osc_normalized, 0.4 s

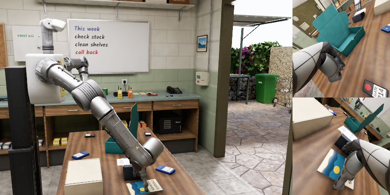R 495 -532 41, -1 2 -100, -7 100 3, 104, tips 8 -16 129, 25 118 131, 6 119 132, -11 119 128. L 358 250 138, 6 -6 -100, -70 70 -8, 0, tips 22 -48 87, 19 -51 134, 6 -47 80, -11 -43 72. Base. Camera 280 -1539 619, 23 96 -17, 97 -23 0

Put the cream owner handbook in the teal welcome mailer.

[0.005, 0.005, -0.141, 0.000, 0.000, 0.000, -1.00, 0.000, 0.000, 0.000, 0.000, 0.000, 0.000, 0.000, 0.000, 0.000, 0.000, 0.000, 0.000, 0.000, 0.000, 0.000, 0.000, 0.000, 0.000, 1.00, 0.000, 0.000, 0.000, 0.000, 0.000, 0.000, 0.000, 0.000, 0.000, 0.000, 0.000, 0.000, 0.000, 0.000, 0.000]
